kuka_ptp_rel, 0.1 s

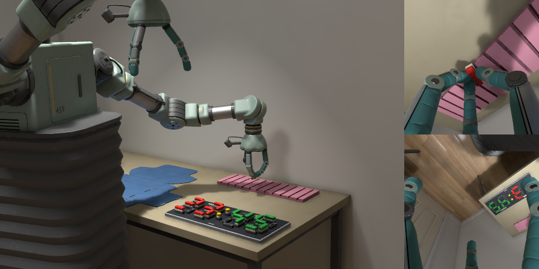R joints 119 23 -78 103 -106 133 129, 382 -65 507, 0 0 -100, 0 100 0, 142, tips 0 -82 147, 71 41 147, -71 41 147. L joints 28 52 -10 69 91 -119 -11, 447 580 73, 0 1 -100, -76 65 0, 5, tips 0 14 145, 4 -7 144, -6 -7 143. Torso joints 457. Base. Camera 898 -1109 590, -35 91 -21, 94 35 -3

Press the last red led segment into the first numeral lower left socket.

R: PTP_REL {A1 0.04, A2 -0.01, A3 -0.04, A4 -0.09, A5 0.00, A6 0.02, A7 -0.09}
L: PTP_REL {A1 -3.03, A2 0.63, A3 0.86, A4 4.70, A5 1.19, A6 -0.47, A7 -4.96}
L: GRIP(43.0)
